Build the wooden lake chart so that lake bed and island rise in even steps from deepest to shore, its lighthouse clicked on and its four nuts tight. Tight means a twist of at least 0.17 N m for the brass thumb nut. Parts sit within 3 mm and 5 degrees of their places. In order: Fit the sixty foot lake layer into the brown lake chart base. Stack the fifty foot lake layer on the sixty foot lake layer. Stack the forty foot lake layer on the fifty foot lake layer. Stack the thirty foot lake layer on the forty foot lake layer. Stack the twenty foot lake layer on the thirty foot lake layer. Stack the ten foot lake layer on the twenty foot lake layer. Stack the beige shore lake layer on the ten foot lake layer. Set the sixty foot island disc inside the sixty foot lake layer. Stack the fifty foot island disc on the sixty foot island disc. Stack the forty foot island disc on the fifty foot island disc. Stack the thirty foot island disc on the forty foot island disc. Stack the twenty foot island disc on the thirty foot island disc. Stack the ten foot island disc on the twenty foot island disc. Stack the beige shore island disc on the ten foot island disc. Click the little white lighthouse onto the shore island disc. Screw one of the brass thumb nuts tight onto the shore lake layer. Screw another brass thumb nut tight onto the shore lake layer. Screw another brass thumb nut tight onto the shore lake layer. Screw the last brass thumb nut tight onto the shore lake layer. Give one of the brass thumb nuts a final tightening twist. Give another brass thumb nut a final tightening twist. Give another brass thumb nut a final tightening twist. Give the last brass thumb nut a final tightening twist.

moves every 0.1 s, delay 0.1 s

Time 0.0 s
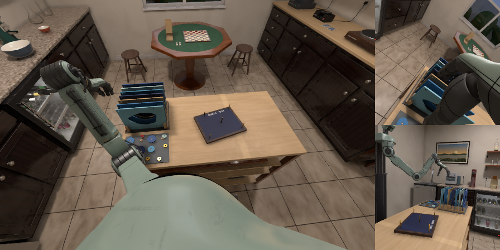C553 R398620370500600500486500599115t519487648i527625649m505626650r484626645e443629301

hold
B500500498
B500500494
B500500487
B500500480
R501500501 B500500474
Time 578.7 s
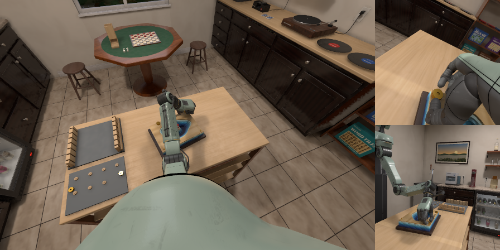C553 R497682412496598521592495538016t523531628i523581630m508552588r487548578e486646303

R501500501496466497500
R501500501496467496500m500500501
R500500501495468495500
R500500501496468494500
R500500502497468494500
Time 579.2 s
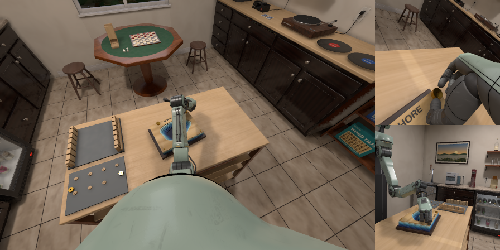C553 R497682412494599509551496586016t522531628i523581630m508552589r487548579e493651296

R501500501498468494500
R500500501499467495500
R500500501499468496500
R500500501500468495500
R500500500501468494500
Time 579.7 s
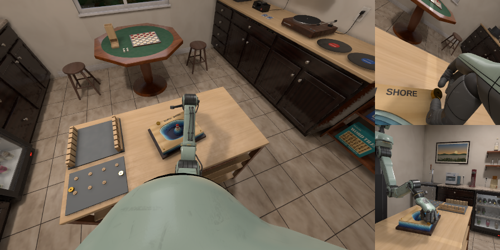C553 R498682413502600504491496600016t522531628i523581630m508552589r487548579e499650297

R500500500502467493500
R500500501504467492500
R499500500506467491500
R499500499507467491500
R499499500508467493500
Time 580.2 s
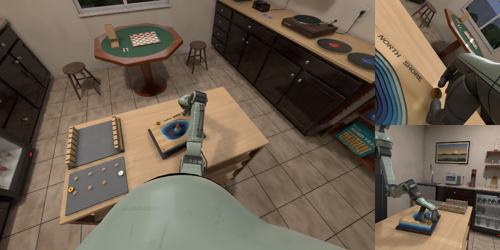C553 R498682413512598516433496574016t522531628i523581630m508552589r487548579e504647301

R500500500508466495500
R501500500507466496500
R501501500506466497500
R500501500504467499500
R499501500502470500500
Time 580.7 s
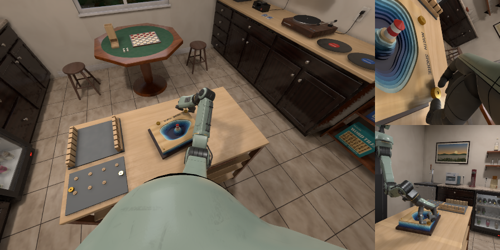C553 R497682414503593536402496518016t522531628i523581630m508552589r487548579e509641308

R500502500500473500500
R500502500498477500500
R500501501498482500500
R500501500498487499500
R499501499498492499500
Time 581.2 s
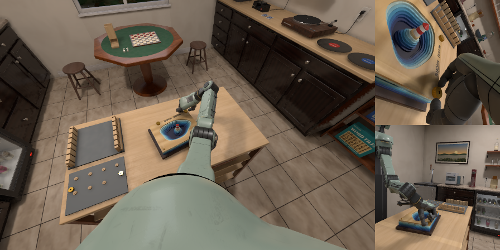C553 R496683414487594533403496475016t522531628i523581630m508552589r487548579e514625323

hold
hold
R500499500500500500500
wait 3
Rt500503500i500497500
R500500500500501500500t500505500i500495500
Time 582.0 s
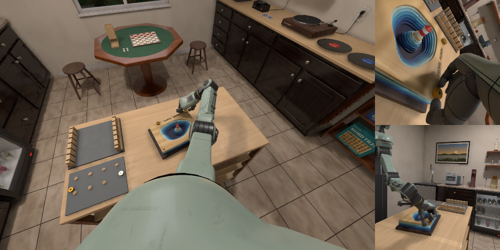C553 R496683414486594531405496470016t522531628i523581630m508552589r487548579e515620326

hold
R501500500500501500500i500495500
Rt500498500i500499500
Rt501501499i501497498m500500498r500500498
R500500500501502500500t501504498i501494497m500499496r500500496
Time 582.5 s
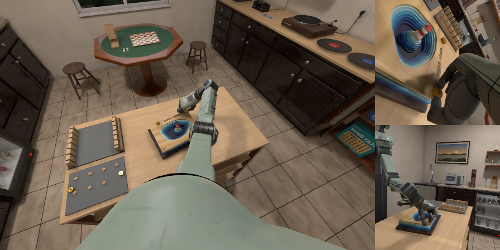C553 R496683414487594531404496471010t522534629i523576631m508552589r487548579e515621326

R500500500501504500500t501506498i501493497
R500500500501509500500t500507498i501492497m500500496r500500496
R501500500502516500500m500500496r500500497
R501500500502521500500t501507498m500500496r500500497
R501500500501525501500m500500496r500501497
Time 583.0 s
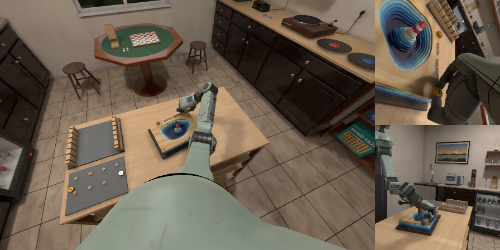C553 R497683414493593535401497490007t522537628i524575630m508552583r487548573e513629319

R501500500499529501500m500500496r500501497
R501500500497533501500m500500496r500501497
R501501500495534502500
R501500500493534503500m500501498r500501498
R501500500492533505500
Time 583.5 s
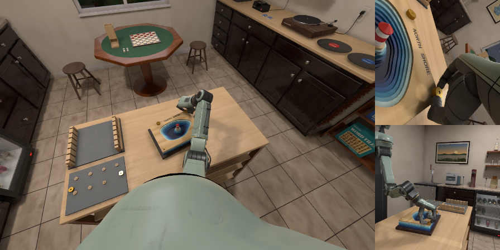C553 R498683414510595528412496547007t522537628i524575630m508552577r487550569e508644305

R501501500492533507500
R501501500493533508500m500502499r500502499
R501500499494533509500
R501500499495533509500
R501501499497533509500
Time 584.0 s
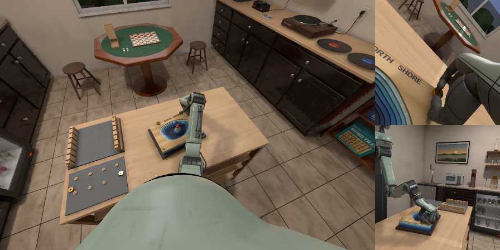C553 R498683413507599508458496591008t522537628i524575630m508554576r486552568e503648300

R501501499498532507500
R500500499499532505500
R500500499500532504500
R500501499501532505500
R500501498502532506500
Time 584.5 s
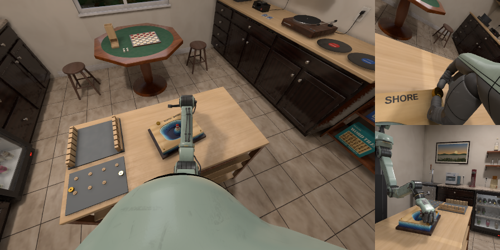C553 R498684412498600504519496598009t523537628i524575630m508554576r486552567e498651296

R500500498503532507500
R500501499504532506500
R499501499504533506500
R499500499505533505500
R499501499505533504500
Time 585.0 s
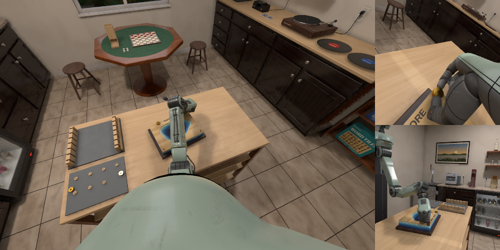C553 R498684412492599515573496568009t523537628i524575630m508554576r486552567e492651296

R499501499504534503500
R498501499503535502500
R498500500503534501500
R498500500502533500500
R499500500500530500500
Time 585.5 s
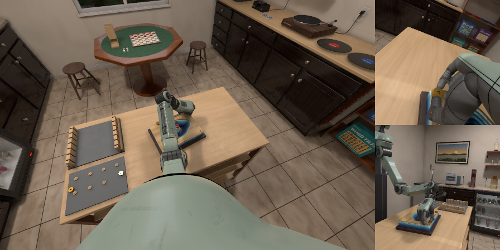C553 R497684412502597525599496510009t523536628i524574630m508554576r486552567e484644305

R499500501499526500500
R499500501498522500500
R500500501498519501500
R500500500499513501500t500508497i501492497
R500500500499508501500
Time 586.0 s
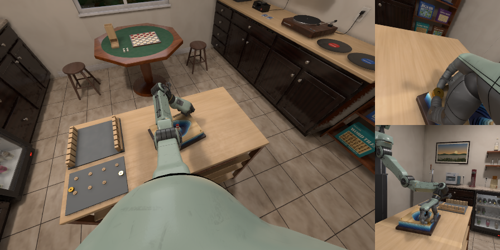C553 R497684412512597520594495467009t522536628i524574630m508554576r486552567e479626322

R500500500499504501500t500507497i501493497
Rt500504498i501495498
R500500500500500500500t500503499i501496499r500499500
Rm500499501r500499501
Rt500503499i500497499
R500500500500499500500t500501499i500499499m500500501
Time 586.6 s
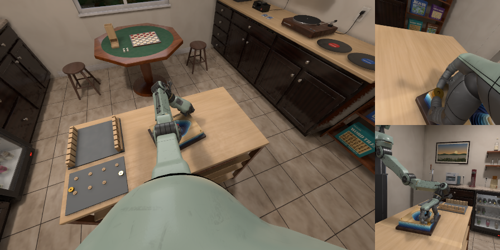C553 R497684412513597519592495462009t522536629i524574631m508554576r487551568e478621325

R500499500t501500500i500500499m500501499r500501499
R500498500500499500500t500499500
Ri500501500
R501498500501498500500t500499500
R500498500501496500500t500497500i500503500
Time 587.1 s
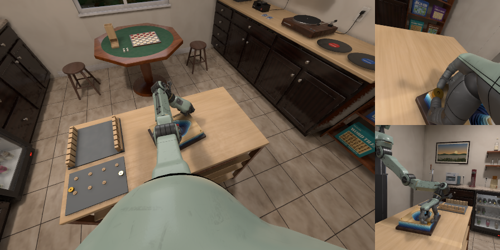C553 R497683412512597520593495464012t522535629i524576631m508555576r487552567e479623324

R500499500501491500500t500494501i499504500
R500499500501485500500t500495500m500500501r500500501
R501499500501480500500t500499500i499503500m500499506r500498505
R501500499501476499500t500502499m500498509r500499506
R502500499501472499500m500498509r500499506
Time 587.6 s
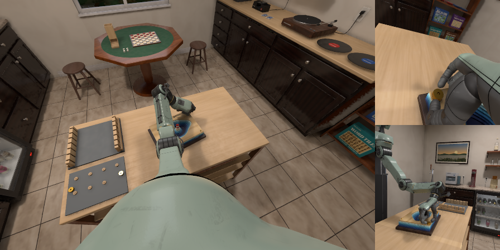C553 R497682412507597523599496489018t522530629i523581631m508554579r487551570e481633316

R502500500500469500500m500500507r500499506
R501500500498467500500m500500505r500498505
R501500500497465499500r500498505
R501500501496465498500
R501500501496466497500
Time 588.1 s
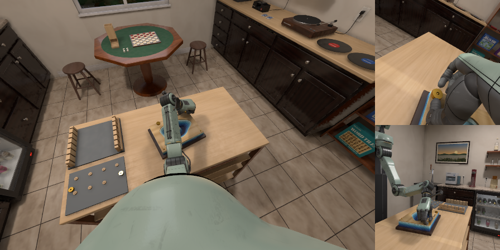C553 R497682412494598520587495549016t522532629i523581631m508552589r487548579e488648300

R501500501495467496500
R501500501495467495500
R500500502496468494500
R500501501497468494500m500500501
R500500501498468494500
